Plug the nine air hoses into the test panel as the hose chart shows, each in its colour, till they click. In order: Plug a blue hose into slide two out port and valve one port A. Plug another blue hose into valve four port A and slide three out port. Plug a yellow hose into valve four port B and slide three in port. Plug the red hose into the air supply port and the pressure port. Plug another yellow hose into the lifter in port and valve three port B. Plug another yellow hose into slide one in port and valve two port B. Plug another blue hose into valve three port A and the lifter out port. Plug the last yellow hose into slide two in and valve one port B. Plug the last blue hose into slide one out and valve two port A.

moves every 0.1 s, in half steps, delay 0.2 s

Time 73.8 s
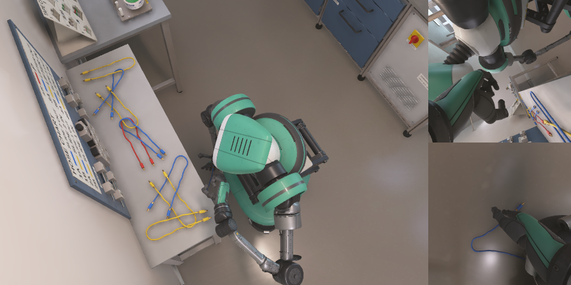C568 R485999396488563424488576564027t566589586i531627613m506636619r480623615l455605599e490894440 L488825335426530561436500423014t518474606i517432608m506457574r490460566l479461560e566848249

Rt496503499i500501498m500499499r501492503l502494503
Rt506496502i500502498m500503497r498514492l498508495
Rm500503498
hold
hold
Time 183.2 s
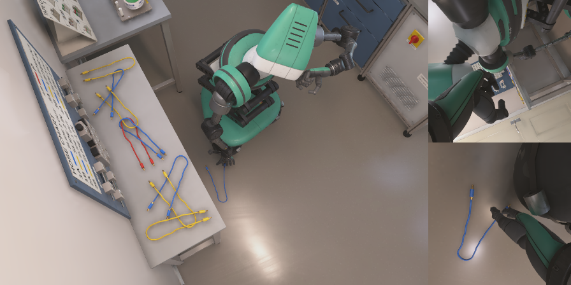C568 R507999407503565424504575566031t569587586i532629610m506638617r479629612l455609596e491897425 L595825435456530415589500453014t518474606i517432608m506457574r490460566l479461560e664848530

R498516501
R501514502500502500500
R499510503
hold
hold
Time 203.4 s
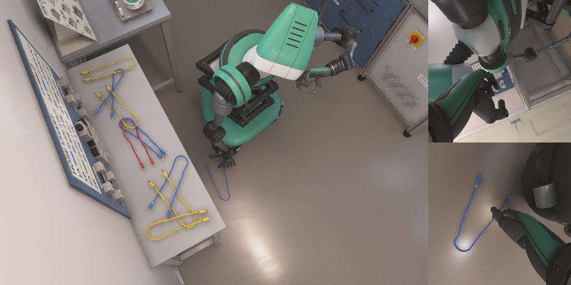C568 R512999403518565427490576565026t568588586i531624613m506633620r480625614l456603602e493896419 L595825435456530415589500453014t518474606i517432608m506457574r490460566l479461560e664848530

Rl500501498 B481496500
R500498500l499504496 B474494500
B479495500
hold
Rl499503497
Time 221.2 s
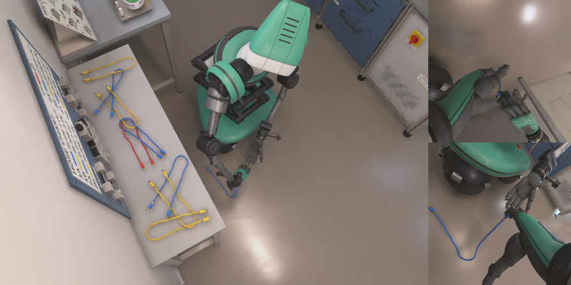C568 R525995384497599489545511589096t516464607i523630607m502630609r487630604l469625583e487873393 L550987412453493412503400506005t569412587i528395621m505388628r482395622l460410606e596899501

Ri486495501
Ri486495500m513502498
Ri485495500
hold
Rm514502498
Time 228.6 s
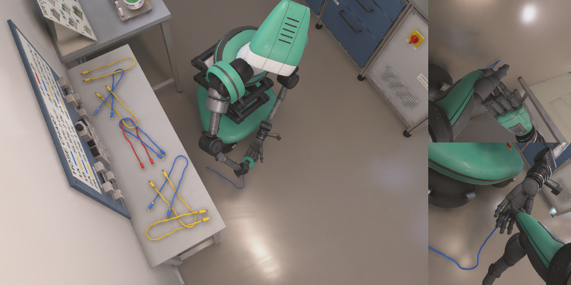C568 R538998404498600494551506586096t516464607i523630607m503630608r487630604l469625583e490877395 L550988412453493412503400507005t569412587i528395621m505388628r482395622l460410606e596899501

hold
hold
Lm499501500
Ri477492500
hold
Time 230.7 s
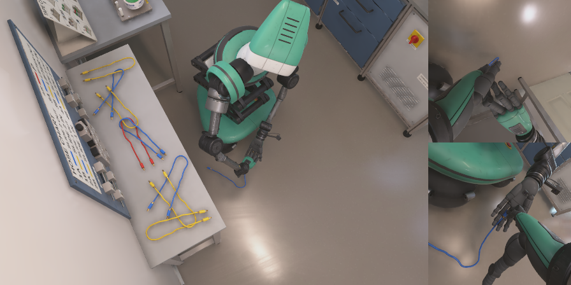C568 R538998404498600493551507586096t516464607i510622610m521634604r487630604l469625583e490877395 L550988412453493412503400506000t559400577i524394613m505378619r484376611l462388594e596899501

Ri508506497m490495505 Li500506497m500514494r501518493l503517495
Ri506507496m491493505 Lt502502501m500510497r501510495l501507498
R501502502498500501500m493493505 Lm499507497r501507496l501504498
Ri503505497m496495503 Lm499505498
Rm497500500 Lm499502500
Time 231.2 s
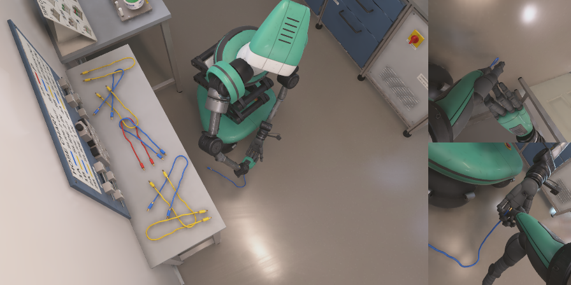C568 R538998404498600494551506586096t516464607i519627609m507631608r487630604l469625583e489877395 L550988412453493412503400507000t564404579i523419605m505417610r487424604l468429593e596899501

Ri503502499m498502499 Lr500500501
Rm499502499 Lm500500501r500499501
Lm500499501r500498502
hold
Lm499499501r501498502
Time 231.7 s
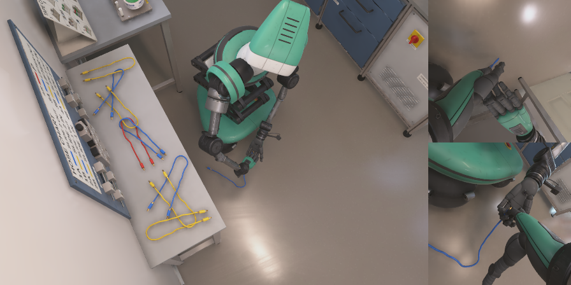C568 R538998404498600494551506586096t516464607i521629608m504630608r487630604l469625583e490877395 L550988412453493412503400506000t564404580i523419605m505419610r487424604l468431592e596899501

R501498502i502502499 Lm499499501
R501488502 Lm499499501r501499501
R500474500i501503498
R498454494
R494440492i499500500
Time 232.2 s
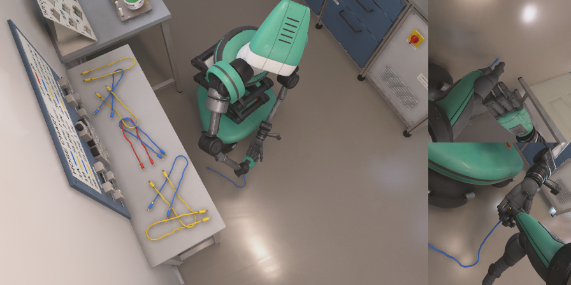C568 R538997405498600493551507586096t516464607i523630607m504631608r487630604l469625583e488875394 L550987412453493412503400507000t564404580i523419605m505416611r487422606l468431592e596899501

R491430484i499498501 Lm500499500
R488430477 Lr500499500
R484436466 Lr500499499
R480450463
R486470476 Lm500501500
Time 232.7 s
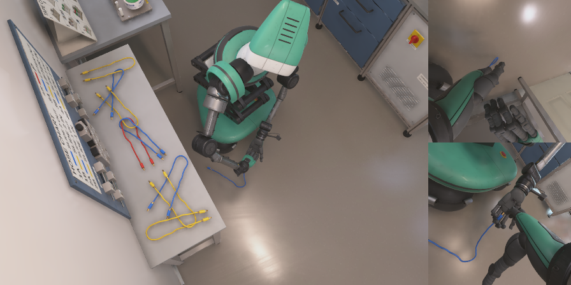C568 R536980400498600493551507585096t516464607i522630607m504631608r487630604l469625583e480863388 L550987412453493412503400507000t564404580i523419605m505415611r487422606l468431592e596899501

hold
R500498500
Lm499501500
hold
R504498498499496498500
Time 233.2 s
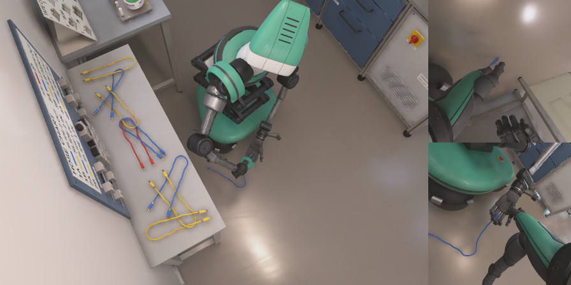C568 R534976397498600493551507586096t516464607i522630607m504631608r487630604l469625583e477860388 L550988412453493412503400506000t564404580i523419605m505415611r487421605l468431592e596899501

R516494496493484494500 Lr501500501
R535484490486464486500
R558472483476440478500e530486483 Lm500502500
R582458473466414469500e540478477
R600442465454392463500e549470471
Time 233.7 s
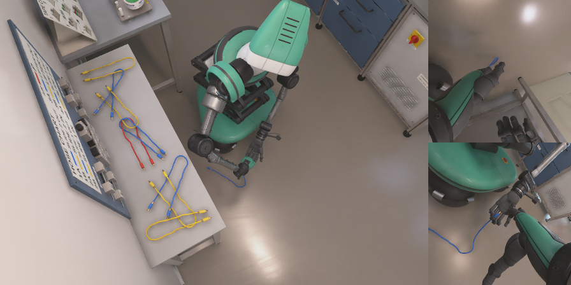C568 R541974395509598485531511594096t516464607i522630607m504631608r487630604l469625583e480859386 L550988412453493412503400506000t564404580i523419605m505416611r487422606l468431592e596899501

R614426462445376462500e552464470 Lm500501499
R623410458439364462500e557454470
R625398457432358465500e558446472 Lr500499499
R620388461428356471500e557438475 Lm499500500
R612384467424362479500e554432480
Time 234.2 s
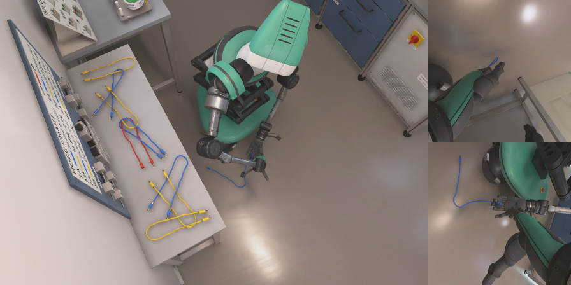C568 R568957385557580480453551571096t515464607i521630607m504631608r487630604l469625583e493849379 L550988412453493412503400507000t564404580i523419605m505417610r487422606l468431592e596899501

R600386474425372486500e548430485
R583394481430388492500e539432490 Lm499500501
R564408487436406498500e533442495
R548426491448428500500e523452499
R531450496463452500500
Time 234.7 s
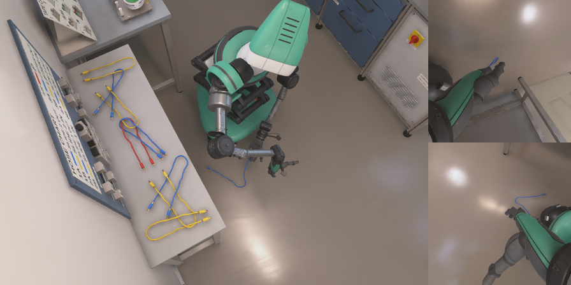C568 R595927379571568515445568451096t515464607i521630607m504631608r487630604l469625583e504832376 L550988412453493412503400507000t564404580i523419605m504416611r487422605l468431592e596899501

R516472498480476499500 Lm500501500r500499501
R504490498492492501500
R500498500
hold
hold
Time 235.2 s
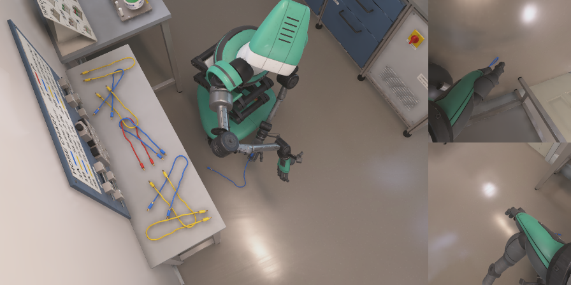C568 R598920378567572519459557429096t515464607i521630607m504631608r487630604l469625583e506828376 L550988412453493412503400506000t564404580i523419605m505416611r487421606l468431592e595899500

Lm500501499
Rt500501501i499498502m500496502
Rt501506506i497492508m500469507r500484508l500496505 Lr500500499
Rt500515512i495484513m500432495r500444508l502472520
Rt500519513i495480513m502425473r502417479l507431514
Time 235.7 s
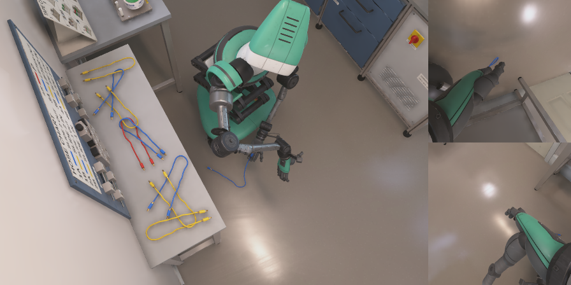C568 R599920378567572519459557429096t516466608i520627610m504621612r487627606l469624584e506828376 L550988412453493412503400506000t564404580i523419605m505416611r487421606l468431592e595899500

Rt500517510i497483509m503448460r503432459l509421480 Lr501500500
Rr503468457l507446458
Rl502483465 Lm500500501
Rt500502501l501499485
Rt499501500r500500498 Lm499500501
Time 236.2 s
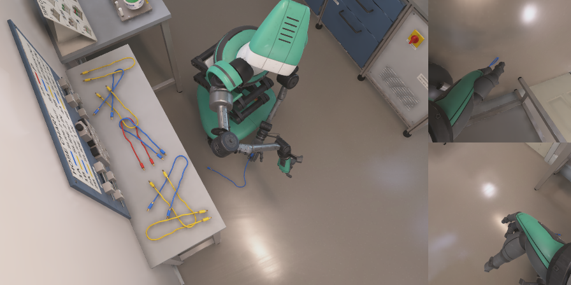C568 R599920378567572519459557429073t516487623i516606623m506544575r490541568l478539564e506828376 L550988412453493412503400506000t564404580i523419605m505416611r487421605l468431592e595899500

Rr500499498l501500497
Lm499501500
Rr500500499
hold
hold
Lr500500501
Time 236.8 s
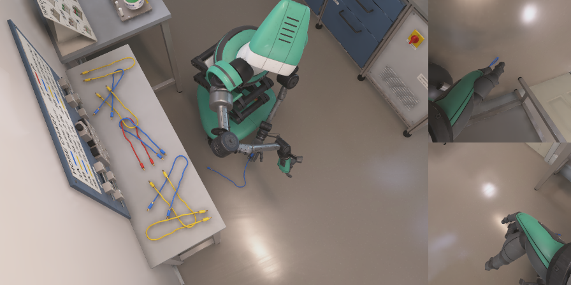C568 R599920378567572519459557429072t515488623i516606623m506544575r490540566l479539560e506828376 L550988412453493412503400506000t564404580i523419605m505416611r487422605l468431592e595899500

hold
Lm500501499
hold
hold
Lr500500499
hold
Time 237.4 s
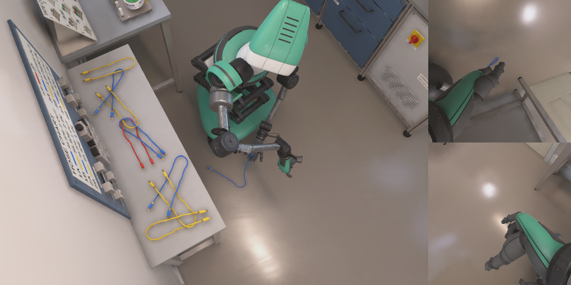C568 R599920378567572519459557429072t515488623i516606623m506544575r490540566l479539560e506828376 L550988412453493412503400506000t564404580i523419605m505417611r487422606l468431592e595899500

Lm499500500
Lm499499501
hold
hold
hold
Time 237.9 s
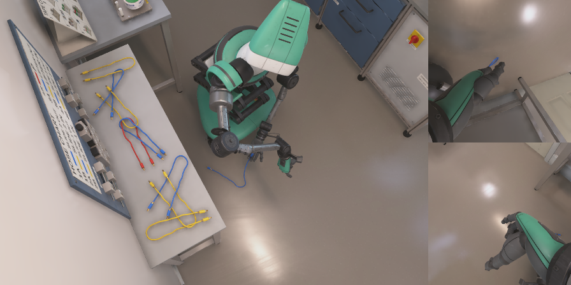C568 R599920378567572519459557429072t515488623i516606623m506544575r490540566l479539560e506828376 L550988412453493412503400506000t564404580i523419605m504416611r487422605l468431592e595899500

hold
Lm500501500
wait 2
Lm500500499
hold
Lr501499501
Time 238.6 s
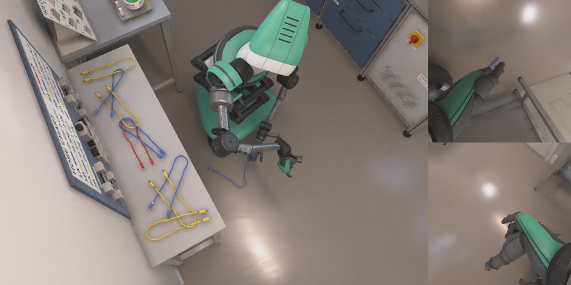C568 R599920378567572519459557429072t515488623i516606623m506544575r490540566l479539560e506828376 L550988412453493412503400506000t564404580i523419605m505416611r486422605l468431592e595899500

hold
Lm500501500
hold
hold
Lr500501499
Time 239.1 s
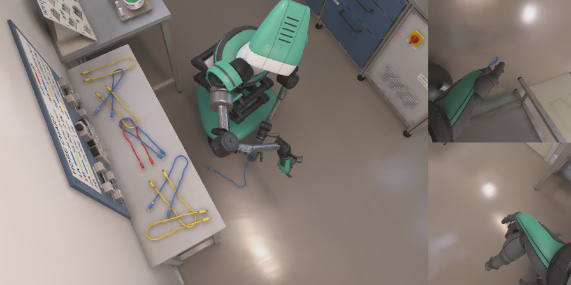C568 R599920378567572519459557429072t515488623i516606623m506544575r490540566l479539560e506828376 L550988412453493412503400506000t564404580i523419605m505416611r487421606l468431592e595899500

Lm500500501
hold
hold
hold
hold
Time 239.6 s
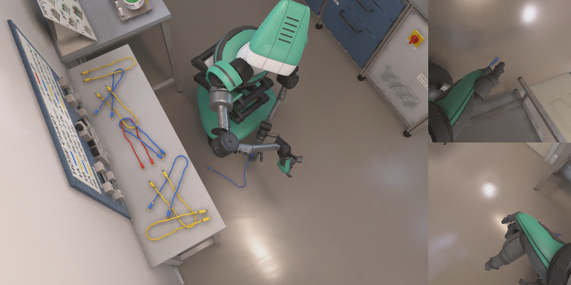C568 R599920378567572519459557429072t515488623i516606623m506544575r490540566l479539560e506828376 L550988412453493412503400506000t564404580i523419605m505416611r487422606l468431592e595899500

hold
Lm499501500
hold
hold
Lm499500499r500499500
hold
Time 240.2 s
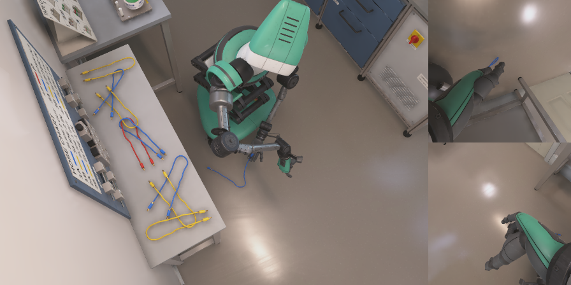C568 R599920378567572519459557429072t515488623i516606623m506544575r490540566l479539560e506828376 L550988412453493412503400506000t564404580i523419605m505416612r487422606l468431592e595899500

hold
hold
Lm500501500
Lr501500501
hold
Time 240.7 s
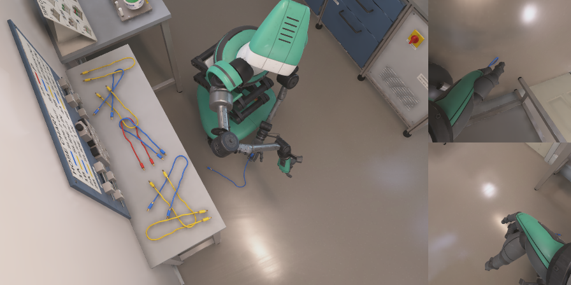C568 R599920378567572519459557429072t515488623i516606623m506544575r490540566l479539560e506828376 L550988412453493412503400506000t564404580i523419605m504416611r487421605l468431592e595899500

hold
L505472496
L510442492
L519418488r500500499
L518412486m500500501
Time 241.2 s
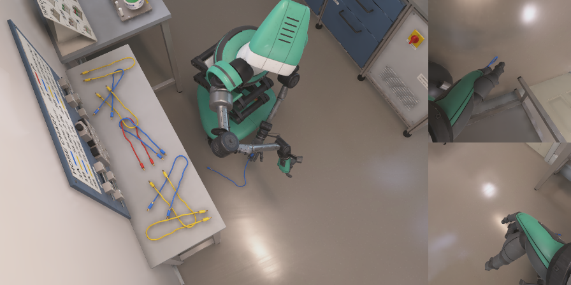C568 R599920378567572519459557429072t515488623i516606623m506544575r490540566l479539560e506828376 L551980411453493412503400506000t564404580i523419605m505416611r487421606l468431592e599899506

L519410483
L519410483
L520410485
L521410487
L526412489
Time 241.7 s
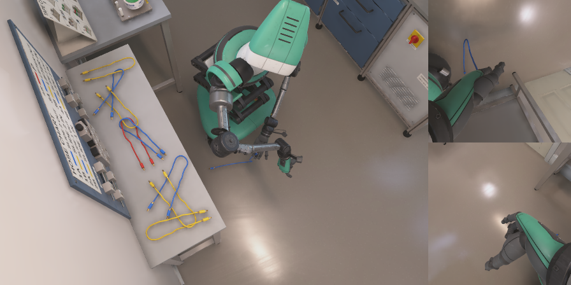C568 R599920378567572519459557429072t515488623i516606623m506544575r490540566l479539560e506828376 L556961408453494412503400506000t564404580i523419605m505416612r487422606l468431592e601901523

L531412492
L538416497m500500499
L542416502
L553418508
L562418513
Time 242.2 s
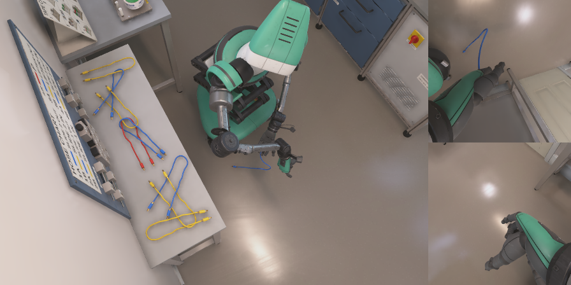C568 R599920378567572519459557429072t515488623i516606623m506544575r490540566l479539560e506828376 L565939406453494412503400506000t564404580i523419605m505416611r487421605l468431592e604899530

L571420520
L575424523e569470530
L579426524m499500500r500501501e572464529
L579428524e570460528
L578428526
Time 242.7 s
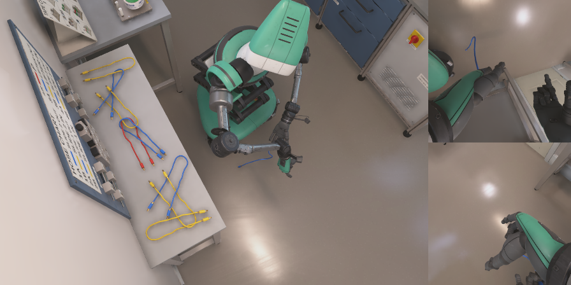C568 R599920378567572519459557429072t515488623i516606623m506544575r490540566l479539560e506828375 L584918412454494412503400506000t564404580i523419605m505416611r487422606l468431592e619893537

L578428526
L578428526m500500501
L575432523r500500499
L560444521
L545458514
